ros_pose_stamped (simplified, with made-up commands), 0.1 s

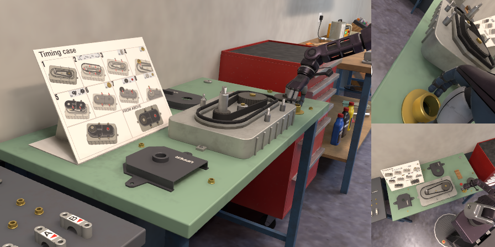R 299 -354 26, 0 0 -100, 50 86 0, 48, tips 13 9 104, 20 70 105, 6 70 105, -8 34 55, -18 33 50. Base. Camera 314 1218 455, 24 -91 -33, -96 -28 7
pose: {position: {x: 0.2994, y: -0.3536, z: 0.0262}, orientation: {x: -0.262, y: -0.965, z: 0.001, w: 0.001}}
gripper: {position: 0.0483}
thumb: {thumb_x: 0.0125, thumb_y: 0.0090, thumb_z: 0.1042}
index: {index_x: 0.0196, index_y: 0.0700, index_z: 0.1054}
middle: {middle_x: 0.0057, middle_y: 0.0698, middle_z: 0.1052}
ring: {ring_x: -0.0084, ring_y: 0.0336, ring_z: 0.0554}
little: {little_x: -0.0177, little_y: 0.0331, little_z: 0.0500}
base: {forward: 0.0000, left: 0.0000, turn_left: 0.000}

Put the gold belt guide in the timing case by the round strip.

pose: {position: {x: 0.2998, y: -0.3538, z: 0.0248}, orientation: {x: -0.262, y: -0.965, z: 0.001, w: 0.001}}
gripper: {position: 0.0384}
thumb: {thumb_x: 0.0125, thumb_y: 0.0140, thumb_z: 0.1042}
index: {index_x: 0.0196, index_y: 0.0649, index_z: 0.1054}
middle: {middle_x: 0.0057, middle_y: 0.0648, middle_z: 0.1052}
ring: {ring_x: -0.0085, ring_y: 0.0336, ring_z: 0.0555}
little: {little_x: -0.0174, little_y: 0.0331, little_z: 0.0500}
base: {forward: 0.0001, left: 0.0001, turn_left: 0.000}
